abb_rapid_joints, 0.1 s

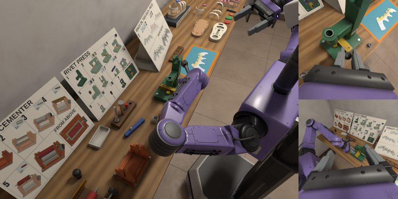R joints 149 70 100 128 111 74 -3, 290 -88 1206, 48 74 -46, 86 -51 6, 94. L joints 124 54 69 139 60 63 37, 430 67 884, 50 -38 -78, -60 -80 0, 24. Torso joints 579. Base. Camera 51 756 1649, 43 -50 -75, -75 -66 0
T_ROB_R: MoveAbsJ [149.0,69.9,100.4,127.6,111.3,74.2,-2.8], vmax, fine, tool0;
T_ROB_R: g_MoveTo 94.0;
T_ROB_L: MoveAbsJ [124.1,54.4,68.6,138.5,59.7,63.3,37.3], vmax, fine, tool0;
T_ROB_L: g_MoveTo 23.8;
Set_torso [578.6];
Set_base [0.0,0.0,0.0];

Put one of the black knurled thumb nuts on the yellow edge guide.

T_ROB_R: MoveAbsJ [149.0,70.0,100.4,127.7,111.3,74.1,-2.8], vmax, fine, tool0;
T_ROB_L: MoveAbsJ [118.0,48.8,66.3,134.6,53.1,58.2,42.0], vmax, fine, tool0;
T_ROB_L: g_MoveTo 13.1;
